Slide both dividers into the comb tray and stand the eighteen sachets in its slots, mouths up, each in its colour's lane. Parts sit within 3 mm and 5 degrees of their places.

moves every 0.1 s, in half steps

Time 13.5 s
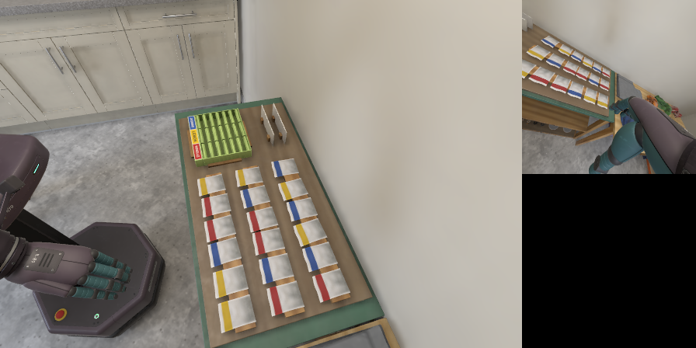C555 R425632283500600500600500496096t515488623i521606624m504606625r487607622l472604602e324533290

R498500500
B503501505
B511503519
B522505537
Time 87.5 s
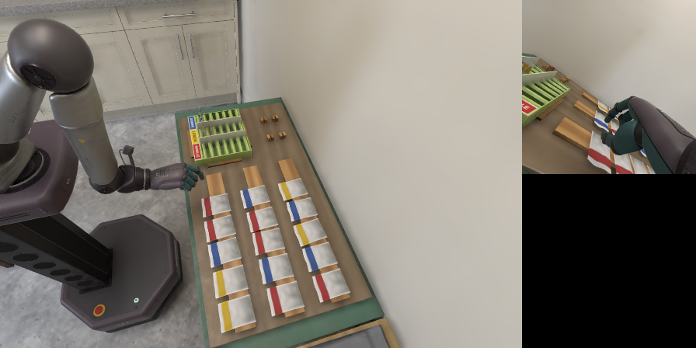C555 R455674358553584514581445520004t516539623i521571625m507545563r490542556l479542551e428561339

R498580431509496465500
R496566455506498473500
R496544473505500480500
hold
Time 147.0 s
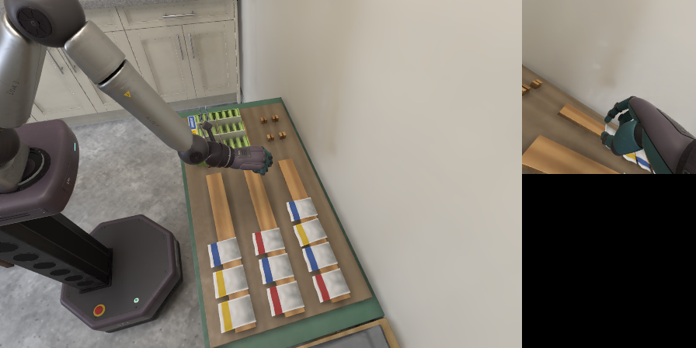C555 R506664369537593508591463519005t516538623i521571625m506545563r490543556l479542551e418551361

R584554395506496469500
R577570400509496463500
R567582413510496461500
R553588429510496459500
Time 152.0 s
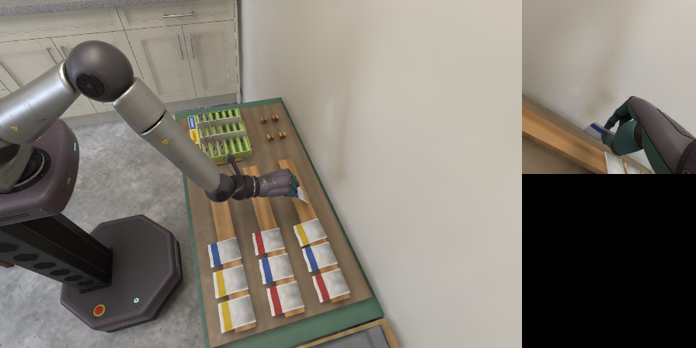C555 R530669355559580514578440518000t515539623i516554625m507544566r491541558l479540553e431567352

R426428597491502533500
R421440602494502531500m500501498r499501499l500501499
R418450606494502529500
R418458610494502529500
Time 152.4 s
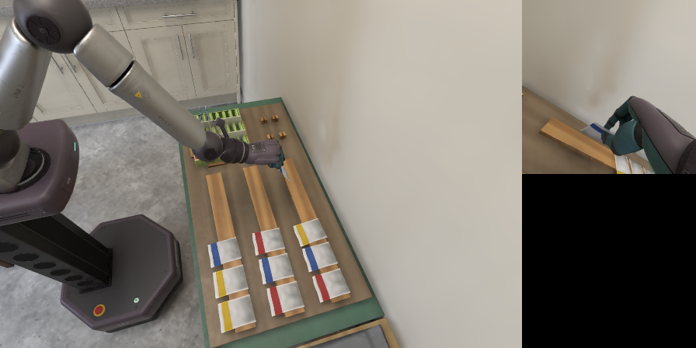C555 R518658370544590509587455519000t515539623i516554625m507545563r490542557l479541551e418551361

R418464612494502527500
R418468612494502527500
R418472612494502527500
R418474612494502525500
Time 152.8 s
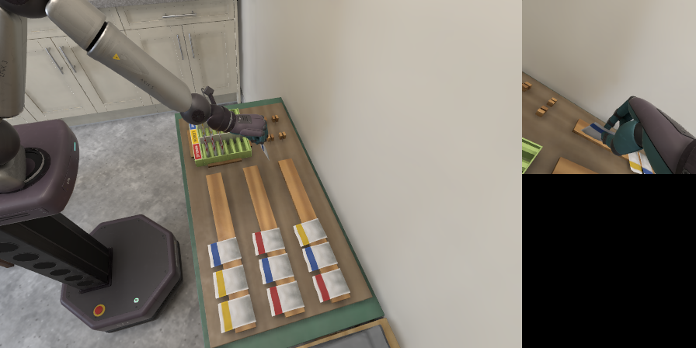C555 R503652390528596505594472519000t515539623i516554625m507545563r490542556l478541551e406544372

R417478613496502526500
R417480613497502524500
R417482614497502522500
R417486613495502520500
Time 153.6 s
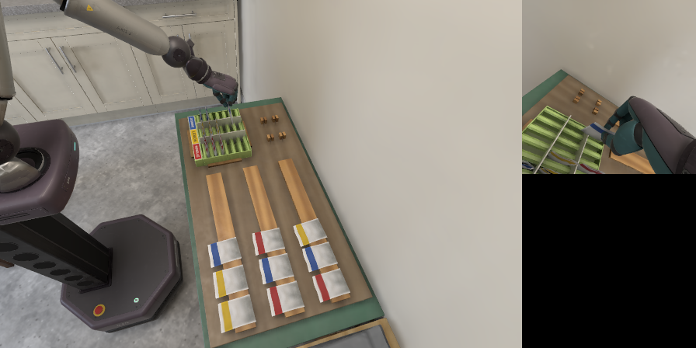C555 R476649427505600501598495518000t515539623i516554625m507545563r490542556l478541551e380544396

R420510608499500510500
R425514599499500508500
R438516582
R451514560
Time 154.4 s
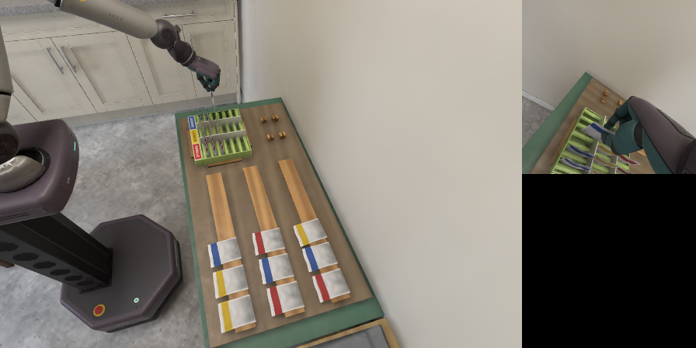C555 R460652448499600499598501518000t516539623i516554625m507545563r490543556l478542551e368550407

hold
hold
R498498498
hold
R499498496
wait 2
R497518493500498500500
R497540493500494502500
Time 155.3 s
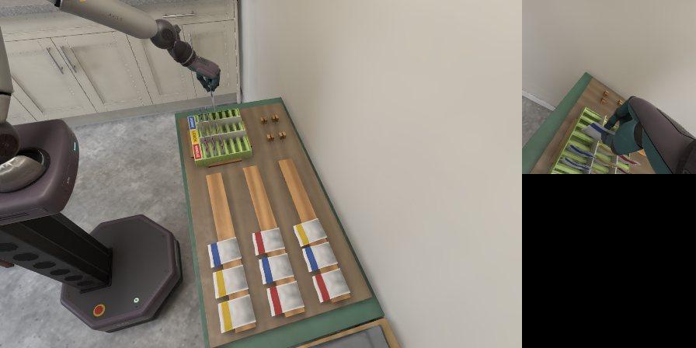C555 R460652448499600499598501518000t516539623i516554625m507545563r490543556l478542551e369550407

R497566493
R499580494
R499586496
R498582498
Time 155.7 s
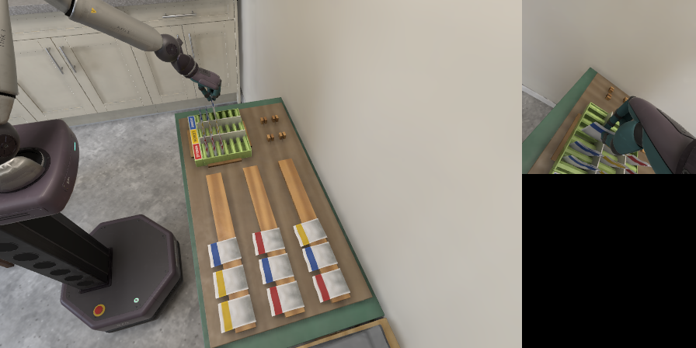C555 R460664447498600499598502521000t516539623i516554625m507545563r490543556l478542551e373555410

R498572498
R498560498
R498544498
R498528498
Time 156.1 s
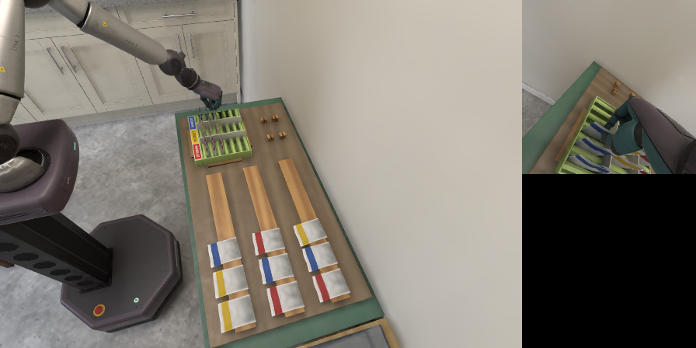C555 R460675447498600499598502520000t516539623i516554625m507545563r490543556l478542551e375561414

R498514498
hold
hold
hold
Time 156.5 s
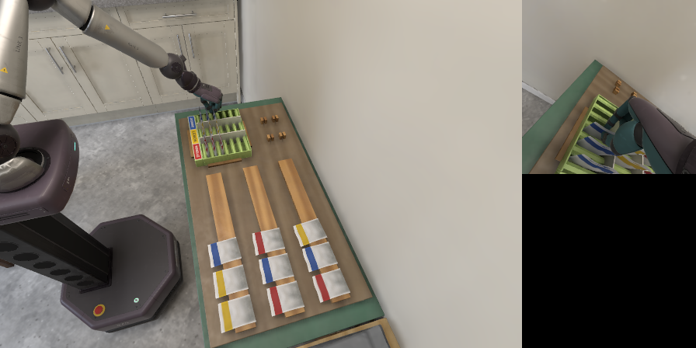C555 R460677447498600499598502520000t516539623i516554625m507545563r490543556l478542551e376562415

hold
Rt499500500i500502500l501500500
Rt500499500
Rt500501500i500502500
Rt500501500i499502500
Ri499502500
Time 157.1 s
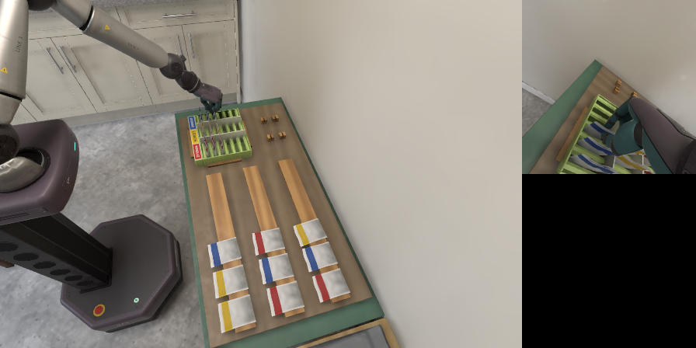C555 R460677447498600499598502520000t515538623i516557625m507545563r490543556l479542551e376562415

Ri499502500
Ri500502500
Ri500502500
Ri500502500
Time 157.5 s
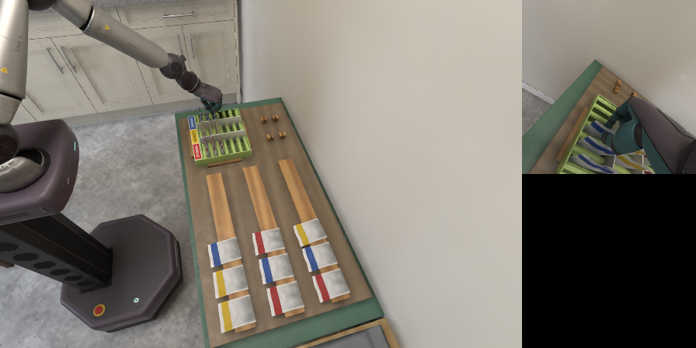C555 R460677447498600499598502520000t515539623i516560625m507545563r490543556l479542551e376562415

Ri501503500
hold
Ri501503500
Ri501503500
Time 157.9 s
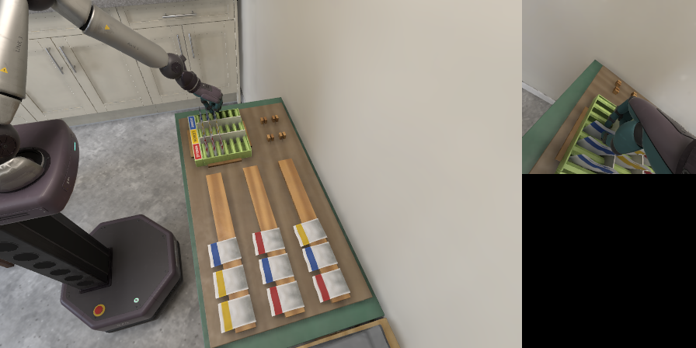C555 R460677447498600499598502520000t515539623i517563625m507545563r490543556l479542551e376562415

hold
R500490498i501502500
R500476498i501503500
R499450496i501503500
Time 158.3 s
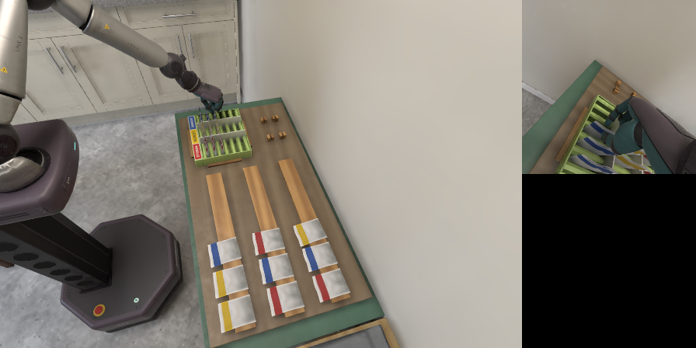C555 R460676447498600499598502520001t515539623i518565625m507545563r490543556l479542551e376562415

R499424492i501503500
R499414467500498500500i501504501
R502424432500494500500i501503501
R503446393500490502500i502502500
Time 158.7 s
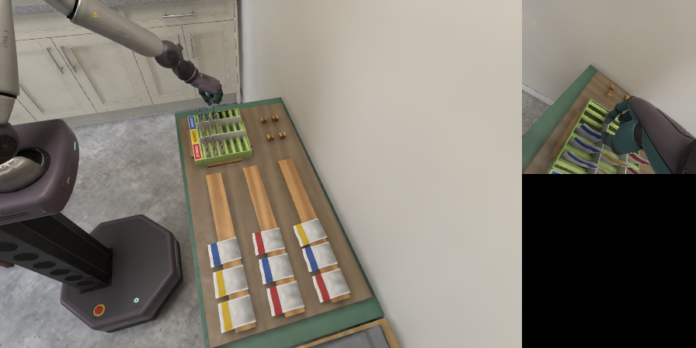C555 R460664444498600499598502521003t515539623i519570626m507545563r490543556l479542551e374553408

R504466371500488500500
R506480361500488500500
R504490359503490496500
R502496357503492494500
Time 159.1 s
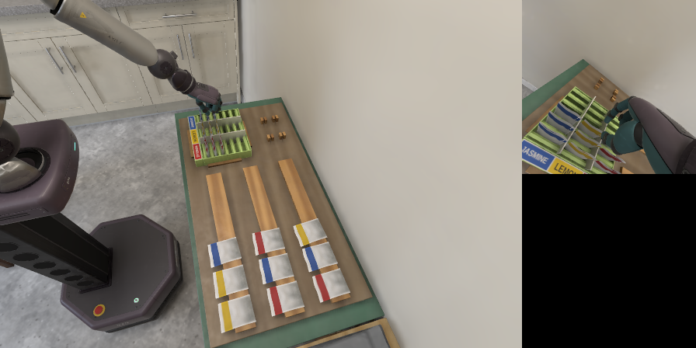C555 R461660426498600499596502527004t515539623i521571625m507545563r490543556l479542551e381541393

R502500357503492490500
R502502357504492488500
R502506357504494486500
R502506355506494485500e547482396
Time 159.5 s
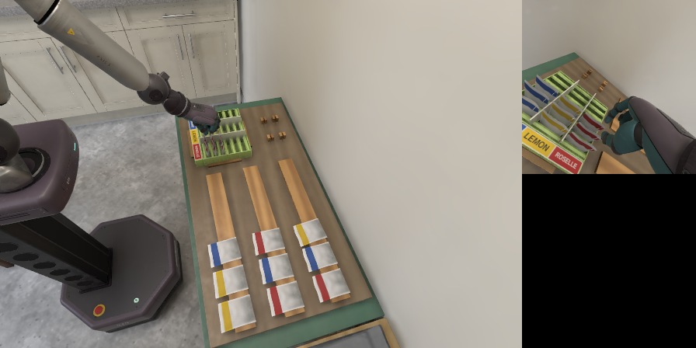C555 R462660403503600501595497531004t515539623i521571625m507545563r490543556l479542551e389535375

R502508355506494485500
R502508357506496483500
R500510357507496481500
R500510359509496481500
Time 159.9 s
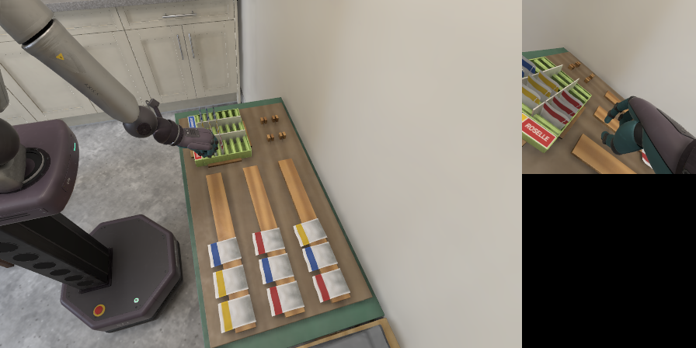C555 R463662378514599505593486533004t515539623i521571625m507545563r490543556l479542551e396534361

R498512356509496481500
R500512357509498479500
R500516357509498477500
R500520359510498475500
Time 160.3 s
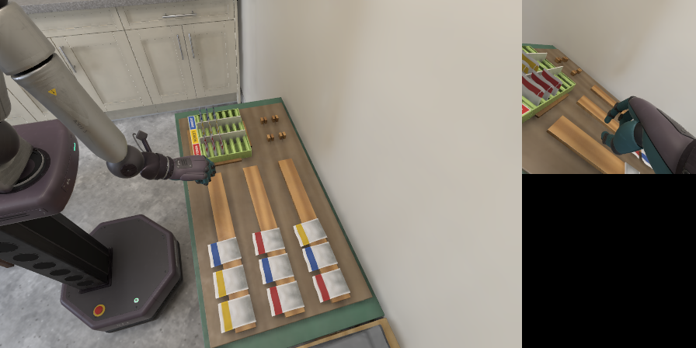C555 R464664356525596509590474534004t515539623i521571625m507545563r490543556l479542551e404537347

R500526359510498475500
R500532361510500473500
R497540362512502469500
R497550364513504465500
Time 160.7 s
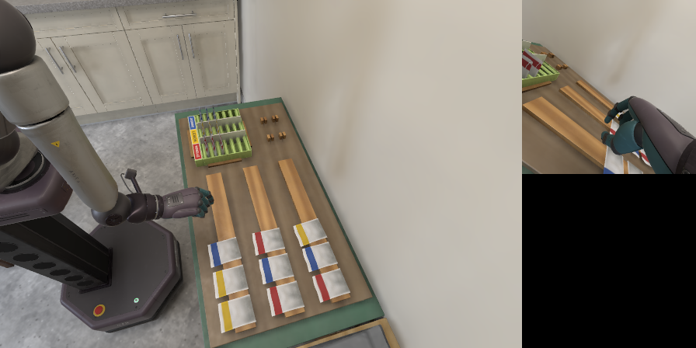C555 R465668334538591515585459533004t515539623i521571625m507545563r490543556l479542551e415547332

R496562370513504464500
R496570384514506462500
R495576404514508462500
R496570431513508467500
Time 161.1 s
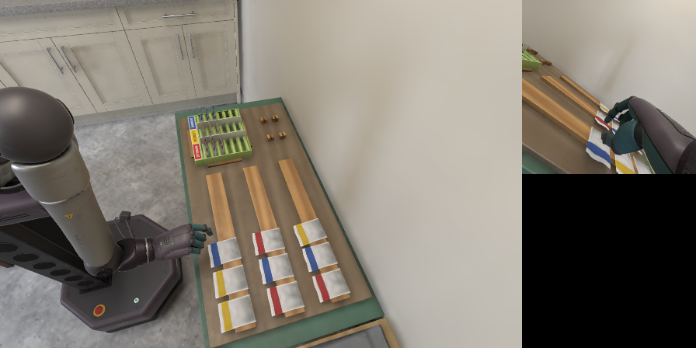C555 R466677316554582519577443528004t515539623i521571625m507545563r490543556l479542551e425568311

R496556455510506473500
R497538475505504482500
hold
R498508498501502496500
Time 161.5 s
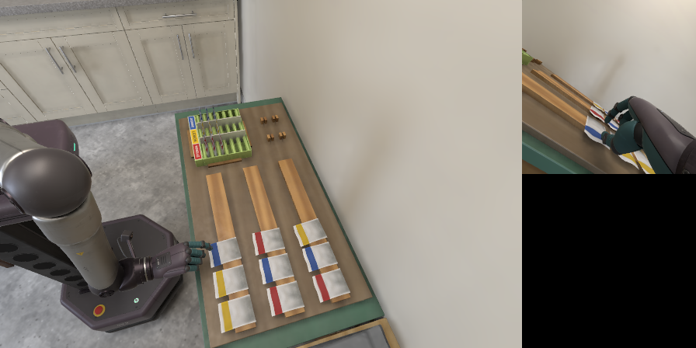C555 R466686309566572521569431522004t515539623i521571625m507545563r490543556l479542551e426582302

hold
hold
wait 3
R497498504
hold
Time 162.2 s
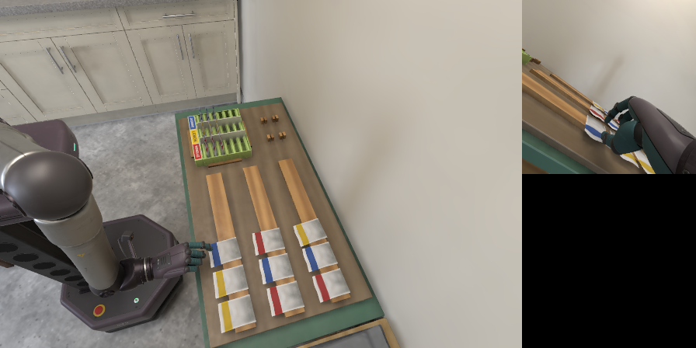C555 R466686309566572521569431522004t515539623i521571625m507545563r490543556l479542551e426583301

hold
hold
hold
R500508502t500488501i494500500m499499511r500498510l500497509
R504516503500502500500
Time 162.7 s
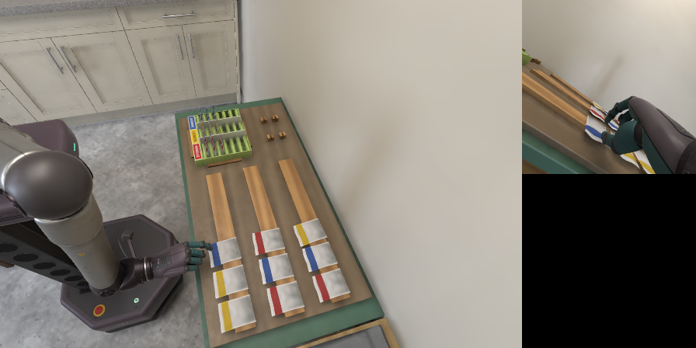C555 R466686309566572521569431522005t515538624i520571625m507544565r490542557l479541552e427583302

R509524505i495499500r500498509
R513528506i499497500
R515524506i500496500
R519518507i500496500m500500501
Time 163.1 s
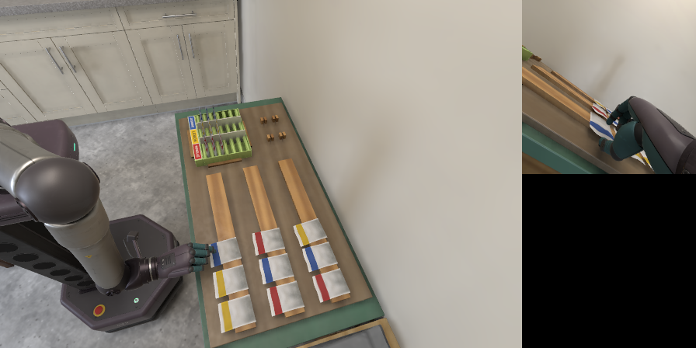C555 R468690310566572521569431521014t515528624i515570625m506544573r490540566l478539560e428587301

R521510509t500504499l501500499
R523504509t500499500l501500500
R517500506t500504499i500497499r500500499l500500499
Rt500498500i500501500r500501500l500500501
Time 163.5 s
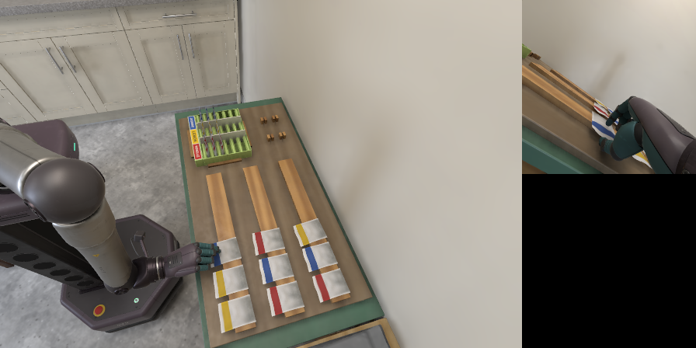C555 R471692311566572521569431521012t515529624i515567625m506544574r490540566l479539560e429588302

Rt500503499i500496499m500500499r500500499l500500499
Rt501506499i501493499m500500497r500500497l500500497
Rt501509498i501490498r500500497l501500497
Rm500500497r500500497l501501497
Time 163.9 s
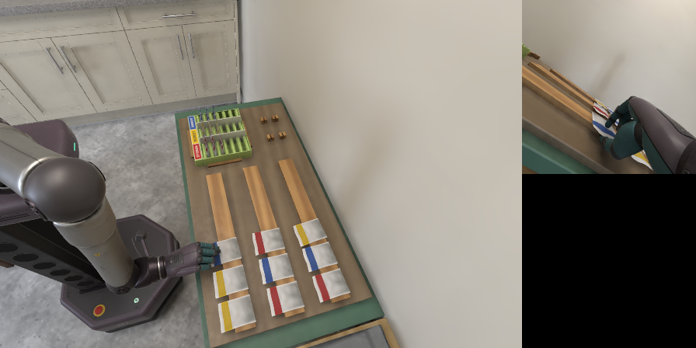C555 R472692311566572521569431521004t516533623i516562624m506543572r490540563l479539557e429588303

Rt499493501i499505501m500500502r500500502l500500502
Rt499491502i499507501r500500502l500500502
Rt499490502l500499503
R498496502t500502500i500498500r500500501
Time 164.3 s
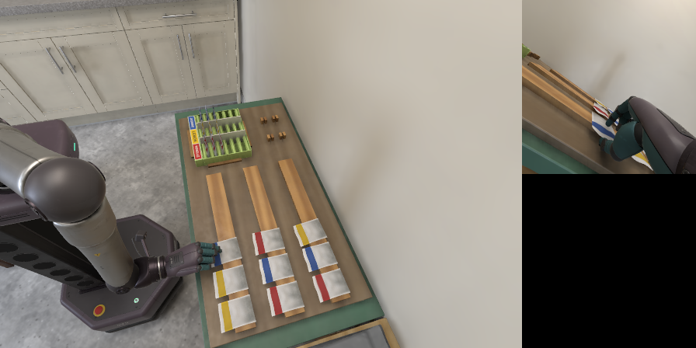C555 R472692311566572521569431521012t515528624i515567625m506543573r490540565l479539559e429588303

R498492502t501508498i501491498m500500498r500500499l500500499
R498488500t501512497i501487497m500500497r500500497l501500497
R500484500m500500497
R498484500m500500497r500500497l501501497
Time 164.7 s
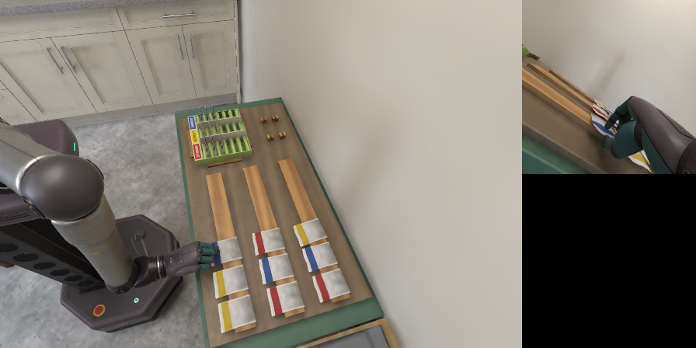C555 R472690311566572521569431521001t516536622i516559624m506543571r490540563l479539557e429586303

R500484502m500500497r500500497
R500484502t500505499m500500497l500500498
R500484502m500500497r500500497l500500498
R500484500i500496499m500500497l500500498
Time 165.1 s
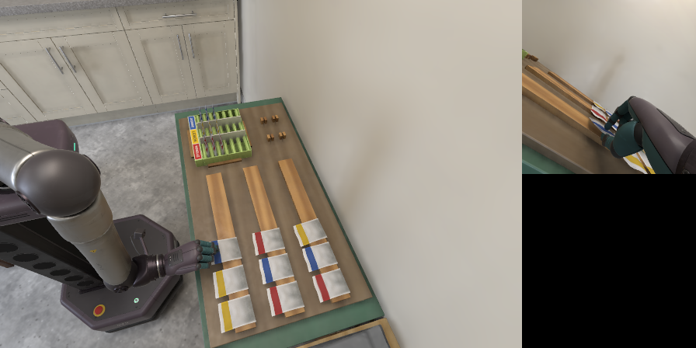C555 R472688311566572521569431521000t516537622i516557623m506544567r490540560l479539554e428584304

R500486500t500504499i501495499m500500497r500501497l500501498
R502480502t500504499m500500497l500501498
R503472507500500502500m500501498
R506454515497500508500t500505499i500495498m500501498r499501499l500501499
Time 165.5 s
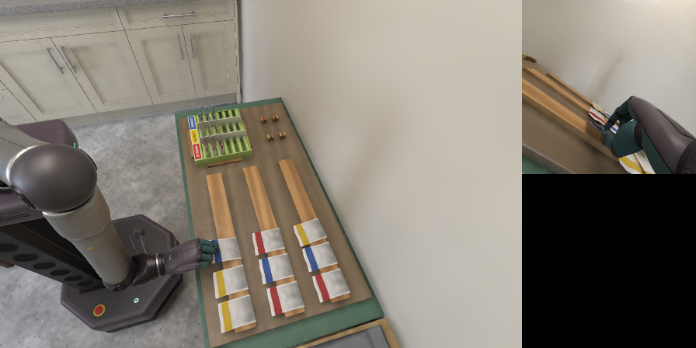C555 R473686311566572521569431521000t516538622i517556624m506544564r490541557l479541552e427581304

R506434527494498517500m500501499
R506416541490498529500r499502499l500501499
R504410555486496538500i501495499
R499410566484496544500t501504499
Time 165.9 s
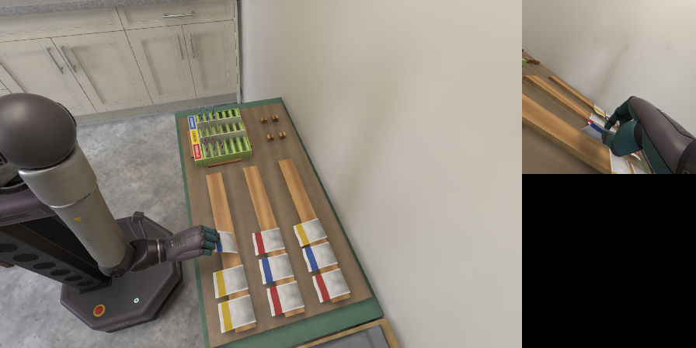C555 R474675317556581518577441525000t515539622i516556623m506545563r490542556l478542551e423563315

R495416580483498548500
R492422596483498546500t501505499i501494498
R492430614486498544500
R492438630486498538500
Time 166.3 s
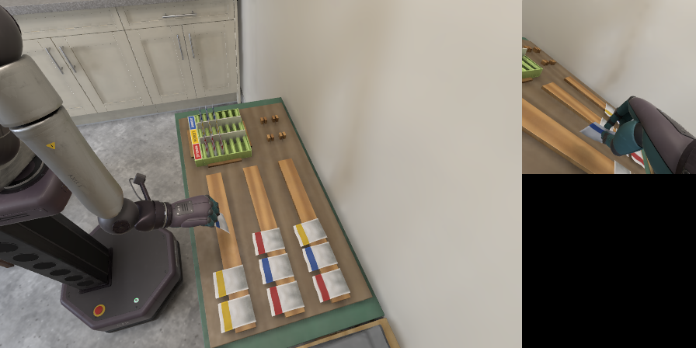C555 R473664328536592512588462530000t516540622i517555624m506545563r490543556l478542551e409542334

R492448638489500533500
R492456644490500525500t501505498i501493498
R491462646493502521500
R491468648494502517500
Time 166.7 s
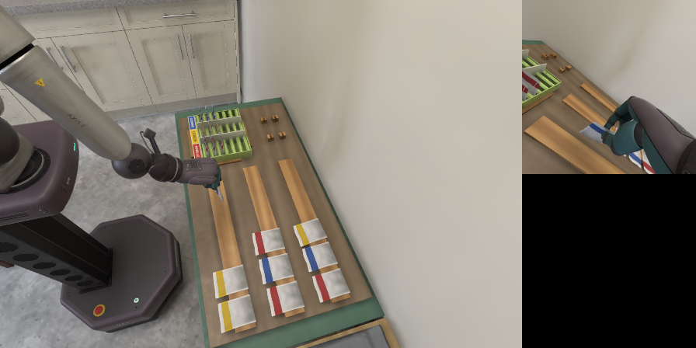C555 R472656350519598507593480532000t516540623i517555624m506545563r490543556l478542551e396533346

R491470648494502515500t501506499
R491474648496500514500
R491476648496500512500
R491480648496502512500t501507498i501493498
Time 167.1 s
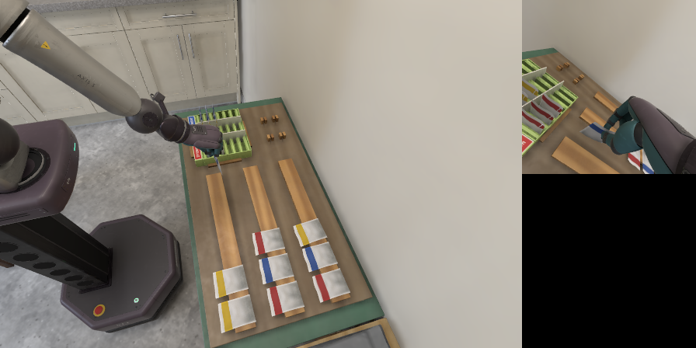C555 R470651377510599503594490531000t516540623i517555624m506545563r490543556l478542551e390530355

R491482648497502510500
R491486650497504510500
R491488650499504508500t501507498i501491497
R491490650499506508500
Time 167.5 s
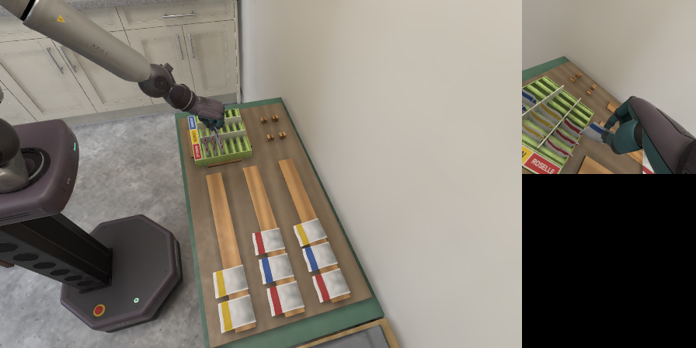C555 R469649400504600501595496530000t516540623i517555625m506545563r490543556l478542551e386532369

R491494650499506506500
R491498648497508506500e487536589
R491504648497508504500t501509497
R492508644499510504500
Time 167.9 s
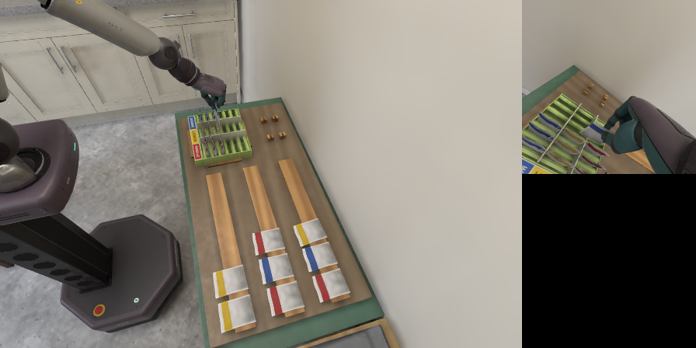C555 R468649421501600500596499527000t516540623i516555625m506545563r490543556l478542551e384537384

R493512636500512502500
R493514618502512502500
R493514594500510500500
R495512564
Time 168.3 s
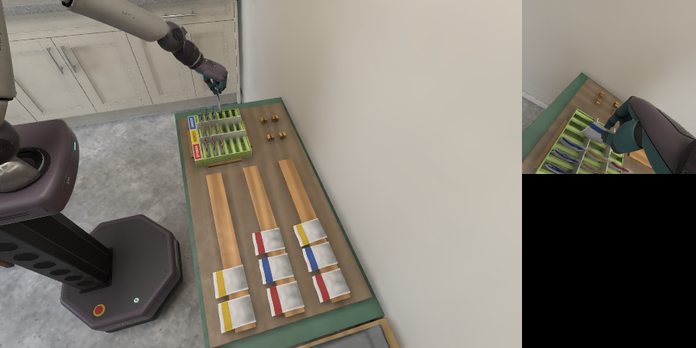C555 R467651445499600499598501520000t516540623i516555625m506545563r490543556l478542551e383545396

R497506536
R498502514502502500500
hold
hold
